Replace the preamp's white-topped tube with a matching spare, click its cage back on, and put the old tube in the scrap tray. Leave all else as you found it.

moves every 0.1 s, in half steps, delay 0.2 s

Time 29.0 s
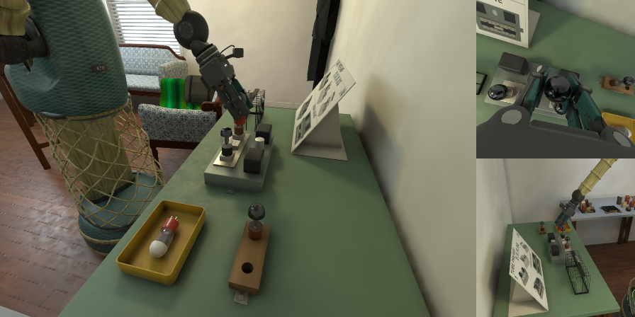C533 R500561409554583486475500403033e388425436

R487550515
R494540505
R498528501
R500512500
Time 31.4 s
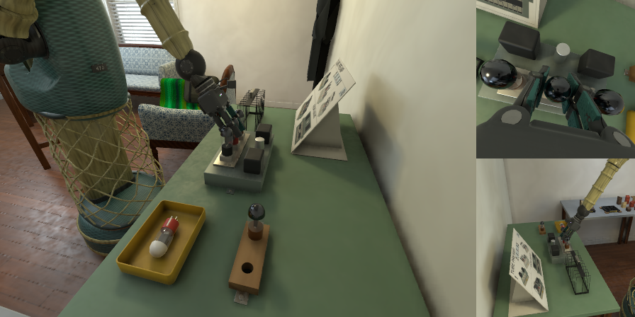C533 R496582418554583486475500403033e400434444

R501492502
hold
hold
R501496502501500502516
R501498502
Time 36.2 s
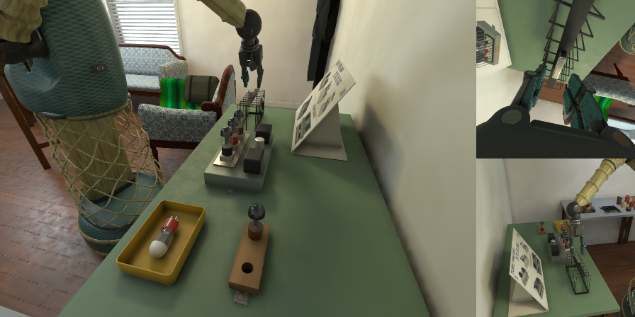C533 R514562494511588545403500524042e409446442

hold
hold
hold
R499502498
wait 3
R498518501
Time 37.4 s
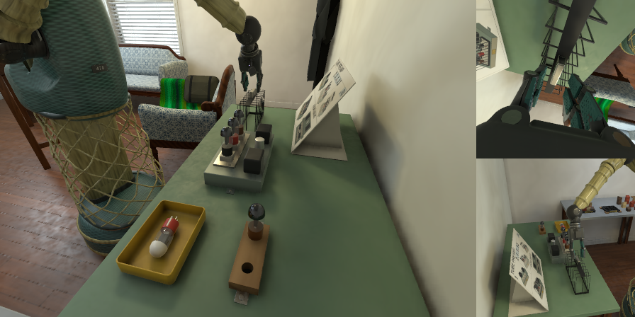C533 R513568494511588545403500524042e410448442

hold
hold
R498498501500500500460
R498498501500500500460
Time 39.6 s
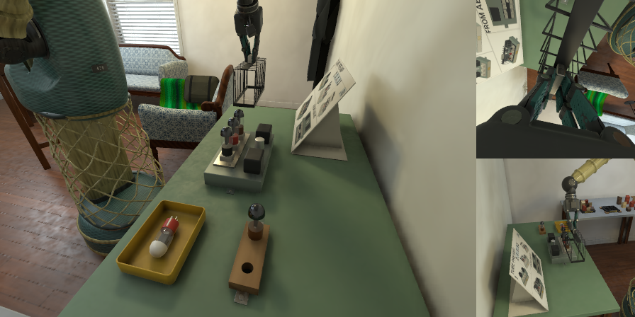C533 R510532470511588545403500524013e395432432

R475466400
R473478397e464496442
R471494395e467502439
R470508397e472506441
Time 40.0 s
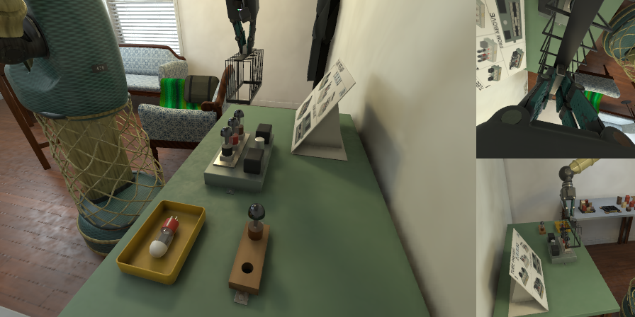C533 R505523450511588545403500524013e387428423

R471522401e477510444
R471536408e481516446
R474550424e489520453
R482558441e498524461
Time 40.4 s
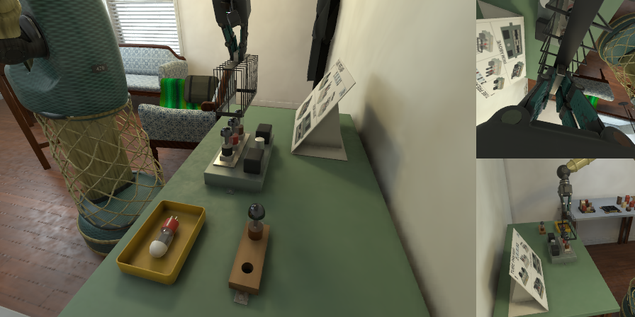C533 R498526428511588546403500524013e380429410

R490562467e507526474
R497568490498502501500e515526483
R500578500
R500582503
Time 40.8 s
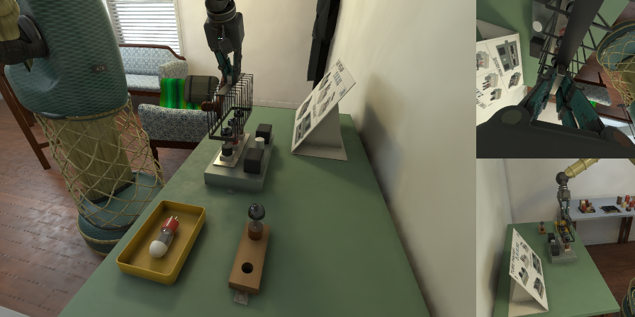C533 R494539417511588546403500524013e379435401

R500570500
R499548498
R498522501
hold
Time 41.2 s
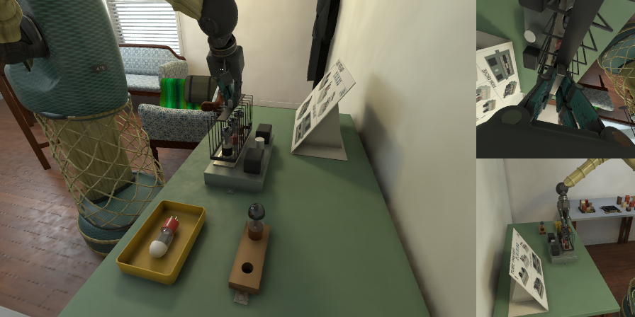C533 R495556417511589545403499525013e385442398

hold
hold
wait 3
R500508500
R500516500
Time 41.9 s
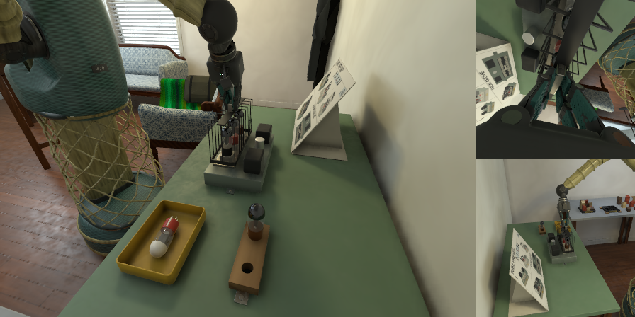C533 R494557417511589545403499525013e385443398

R500526500
R500528500
R498526501
R500530500
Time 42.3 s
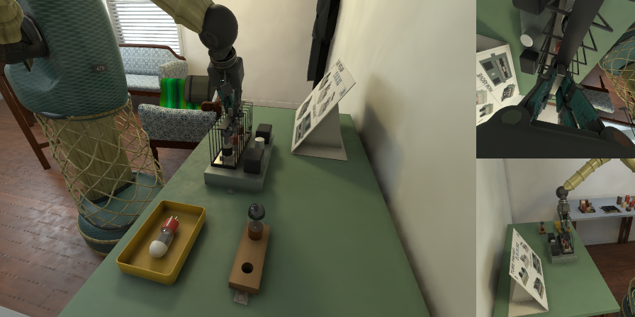C533 R495560417511588545403500524014e386445397

hold
hold
R500518500
R500506500
R500500500
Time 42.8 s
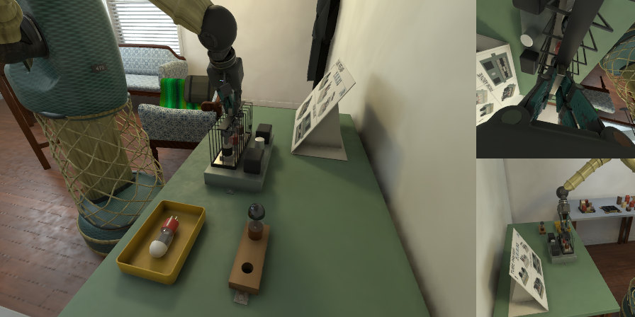C533 R495560417512588546403500525013e386445397

R500494500
R500492500
hold
hold
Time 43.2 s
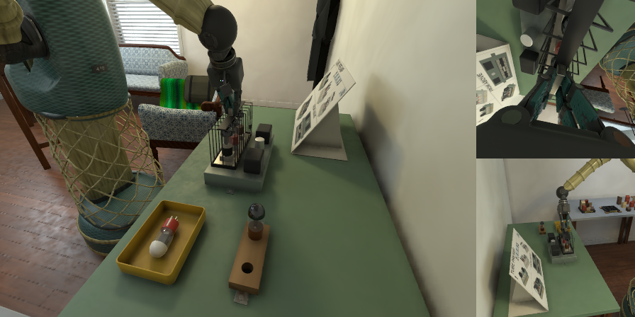C533 R495560417511588546403500524013e386445397

R500496500500500500531
hold
R498480501
R497462500498500501540
R491436502500500500535e474468505
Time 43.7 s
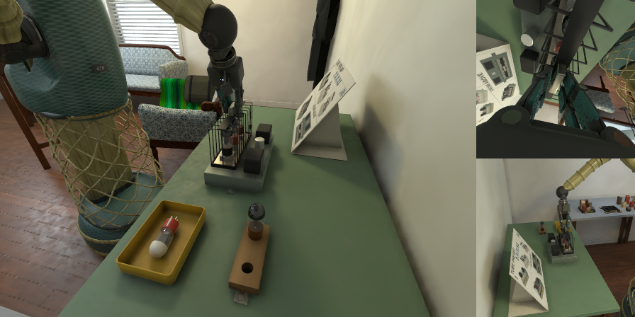C533 R495559417511588546403500524045e385444397

R481420502e462460504
R469420499e454454503
R462430500e451454503
R467448500e460464501
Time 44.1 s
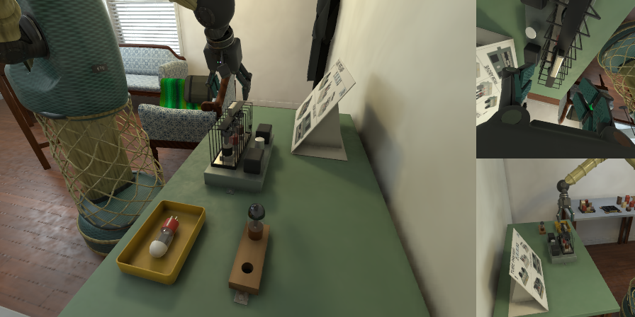C533 R492545417512588545403500525080e378435399

R476464499e473478501
R489484499
R497496500
hold
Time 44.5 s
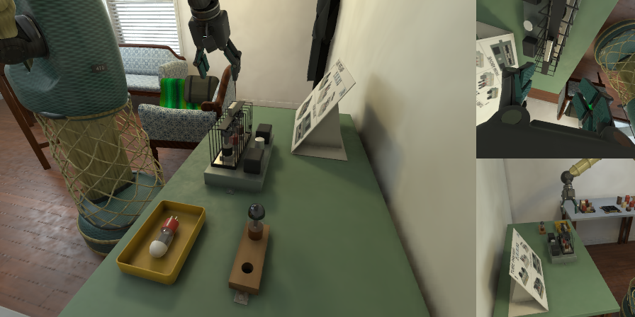C533 R486535417512588545403500525080e371429399

hold
hold
hold
hold
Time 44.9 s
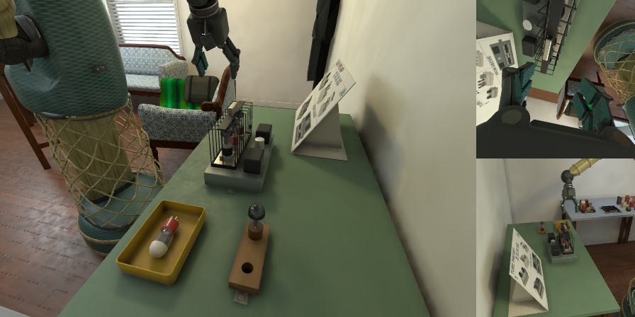C533 R486535417511588546403500525080e371429399

hold
hold
hold
hold
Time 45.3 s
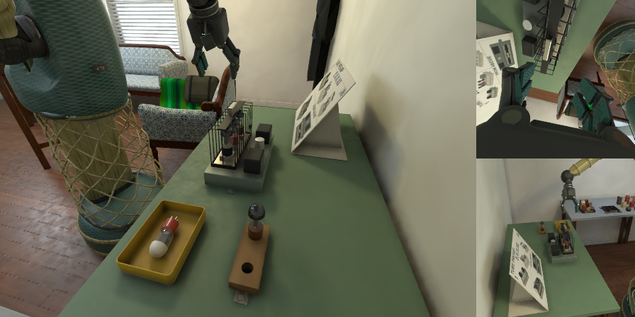C533 R486535417511588546403500525080e371429399

hold
hold
hold
hold
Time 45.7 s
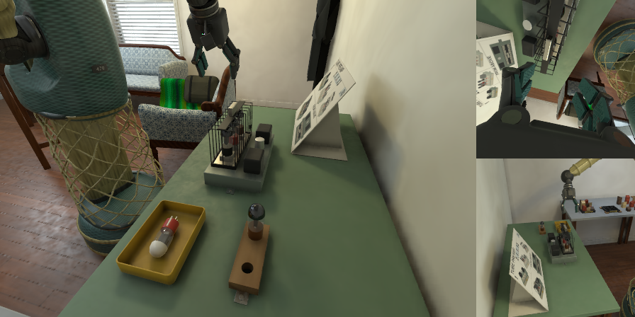C533 R486535417511588546403500525080e371429399

done
